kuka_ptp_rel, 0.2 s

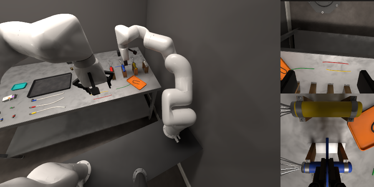R joints -20 50 63 62 -43 90 128, 683 -188 132, -1 0 -100, -100 9 1, 3. L joints 37 -16 9 105 3 91 -134, 318 42 291, 0 0 -100, 0 100 0, 89. Camera -34 -29 647, 55 -23 -81, -39 -92 0

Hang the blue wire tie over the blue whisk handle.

R: PTP_REL {A1 -0.47, A2 0.14, A3 -0.19, A4 1.39, A5 -0.04, A6 -1.22, A7 0.35}
R: GRIP(0.2)
